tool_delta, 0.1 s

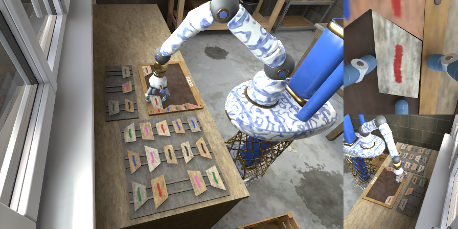R -13 763 768, -8 99 -8, -96 -6 29, 70, tips 0 -41 147, 37 21 146, -39 24 146. Base. Camera 781, 7 76 65, 100 -10 0

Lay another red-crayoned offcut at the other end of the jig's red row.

R500500500500500500498t500499500i500500500m503493501 B500500500
